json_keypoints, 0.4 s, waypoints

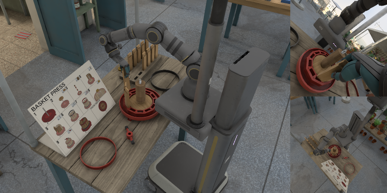R 416 161 180, -20 9 -98, -98 2 21, 10, tips 13 28 105, 18 50 106, 4 51 105. Base. Camera -434 886 1108, 49 -51 -70, -72 -69 0
{"arm": {"points": [440.3, 151.0, 297.4, 430.5, 161.0, 177.3, 401.3, 161.6, 183.4], "thumb": [13.2, 27.9, 105.2], "index": [17.8, 49.6, 105.8], "middle": [3.7, 51.1, 105.0]}, "base": [0.0, 0.0, 0.000]}

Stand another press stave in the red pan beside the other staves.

{"arm": {"points": [432.4, 167.6, 278.8, 413.5, 174.5, 160.0, 394.6, 169.9, 164.5], "thumb": [14.5, 33.7, 103.9], "index": [17.2, 46.0, 104.7], "middle": [3.7, 50.0, 104.5]}, "base": [0.0, -0.1, 0.000]}
